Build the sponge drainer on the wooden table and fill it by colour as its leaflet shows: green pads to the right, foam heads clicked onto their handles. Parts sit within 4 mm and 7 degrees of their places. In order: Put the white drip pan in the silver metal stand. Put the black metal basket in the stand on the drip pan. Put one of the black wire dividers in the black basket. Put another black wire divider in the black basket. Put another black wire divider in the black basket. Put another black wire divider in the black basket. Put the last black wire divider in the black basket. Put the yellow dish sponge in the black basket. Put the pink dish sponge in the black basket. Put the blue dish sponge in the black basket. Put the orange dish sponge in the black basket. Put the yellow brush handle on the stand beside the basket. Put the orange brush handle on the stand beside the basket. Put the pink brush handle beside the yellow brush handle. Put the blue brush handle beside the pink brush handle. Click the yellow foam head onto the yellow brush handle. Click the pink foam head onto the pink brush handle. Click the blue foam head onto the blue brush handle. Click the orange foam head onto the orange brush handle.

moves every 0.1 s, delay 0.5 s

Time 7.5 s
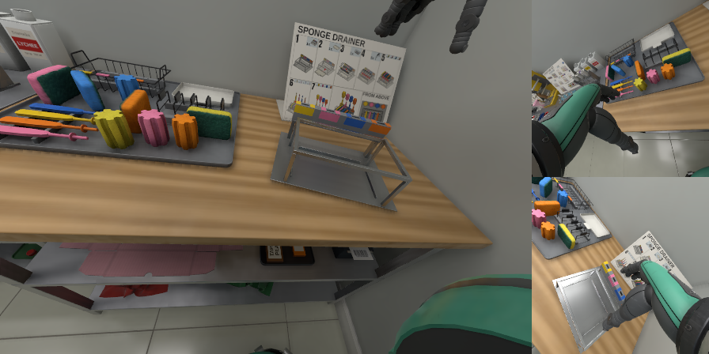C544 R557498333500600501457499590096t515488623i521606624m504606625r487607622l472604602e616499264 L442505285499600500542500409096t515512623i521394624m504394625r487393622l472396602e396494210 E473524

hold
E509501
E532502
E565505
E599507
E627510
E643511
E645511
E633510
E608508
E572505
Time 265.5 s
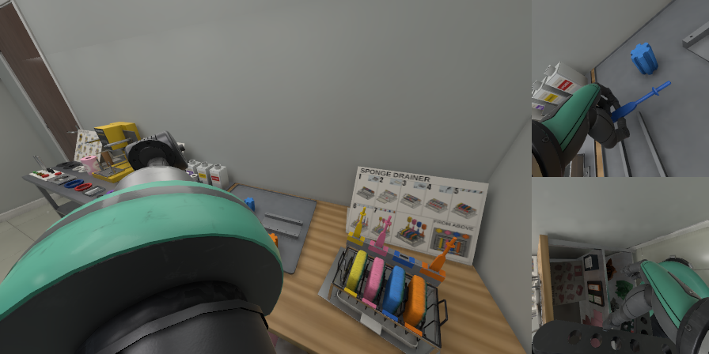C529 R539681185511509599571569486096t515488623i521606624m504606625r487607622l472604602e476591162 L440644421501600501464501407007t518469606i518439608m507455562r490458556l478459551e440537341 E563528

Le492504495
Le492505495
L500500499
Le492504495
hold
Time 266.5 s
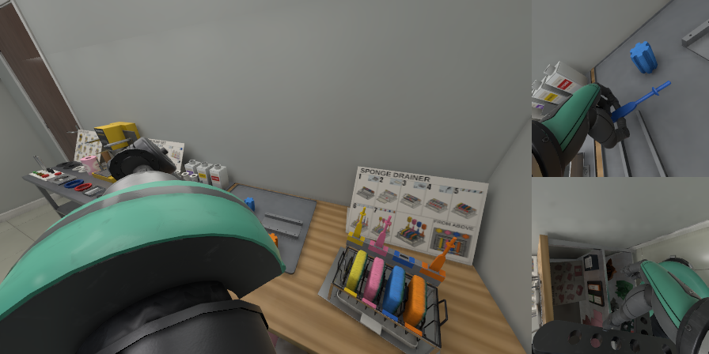C529 R539681185511509599571569486096t515488623i521606624m504606625r487607622l472604602e476591162 L440644421500600501464501407007t518469606i518439608m507455562r490458556l478459551e433541336 E563528

L497503494505502499500
L495507488508503498500
L496508488507502498500
hold
hold
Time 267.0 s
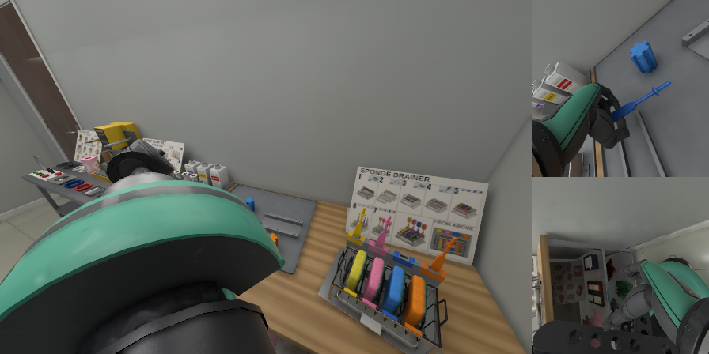C529 R539681185511509599571569486096t515488623i521606624m504606625r487607622l472604602e476591162 L440644421500600501464501407007t518469606i518439608m507455562r490458556l478459551e433541336 E563528

hold
hold
hold
L501505500500501500500
L502511500
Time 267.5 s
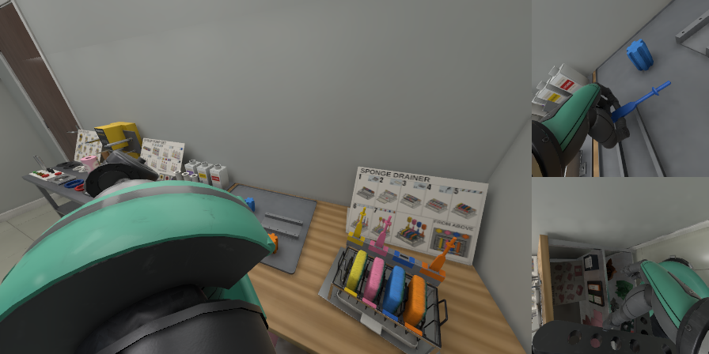C529 R539681185511509599571569486096t515488623i521606624m504606625r487607622l472604602e476591163 L439646418502600509461510408007t518469606i518439608m507455562r490458556l478459551e426544331 E563528

L503512500
L501509500e505505505
L500506500e510498510
L500504501500501500500e519491517
L501506502e525493520
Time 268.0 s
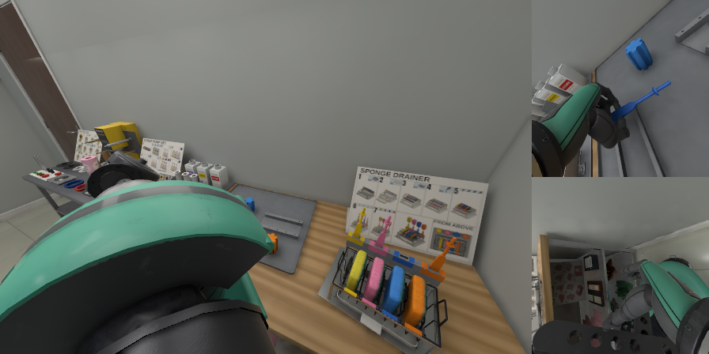C529 R539681185511509599571569486096t515488623i521606624m504606625r487607622l472604602e476591163 L440649419503600509461510409007t518469606i518439608m507455562r490458556l478459551e427546331 E563528

L501509502501500500500e525498518
L500509501e519502513
L500505500
L500502500t499498499i501506496r500499500
hold
